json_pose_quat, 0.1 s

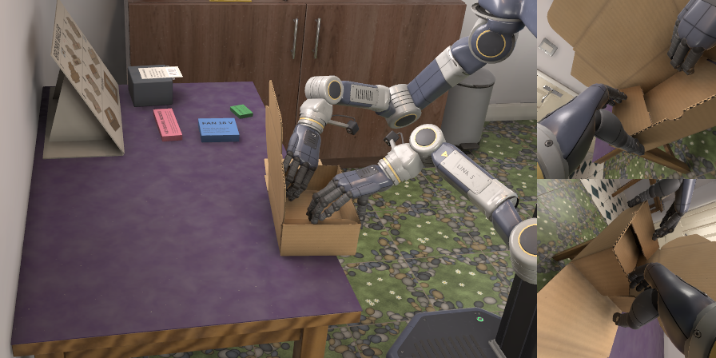R 577 -98 28, 47 -2 -88, 10 99 3, 60, tips 15 9 124, 21 84 125, 4 84 126, -13 85 121, -28 87 109. L 526 97 67, 30 6 -95, -95 3 -30, 95, tips 15 8 124, 21 -101 126, 4 -102 125, -13 -103 121, -28 -99 105. Base. Camera 968 1250 876, -21 -83 -51, -98 21 7
{"right": {"position": [0.577, -0.098, 0.028], "rotation": [0.243, 0.052, 0.969, 0.001], "gripper": 0.060, "thumb": [0.015, 0.009, 0.124], "index": [0.021, 0.084, 0.125], "middle": [0.004, 0.084, 0.126], "ring": [-0.013, 0.085, 0.121], "little": [-0.028, 0.087, 0.109]}, "left": {"position": [0.526, 0.097, 0.067], "rotation": [0.128, -0.692, 0.705, -0.087], "gripper": 0.095, "thumb": [0.015, 0.008, 0.124], "index": [0.021, -0.101, 0.126], "middle": [0.004, -0.102, 0.125], "ring": [-0.013, -0.103, 0.121], "little": [-0.028, -0.099, 0.105]}, "base": [0.000, 0.000, 0.000]}

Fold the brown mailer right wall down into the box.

{"right": {"position": [0.576, -0.098, 0.033], "rotation": [0.212, 0.051, 0.976, 0.013], "thumb": [0.015, 0.010, 0.124], "ring": [-0.013, 0.084, 0.122]}, "left": {"position": [0.525, 0.099, 0.057], "rotation": [0.110, -0.697, 0.705, -0.073], "gripper": 0.081, "thumb": [0.015, 0.007, 0.125], "middle": [0.003, -0.093, 0.126], "ring": [-0.011, -0.095, 0.123], "little": [-0.028, -0.101, 0.104]}}
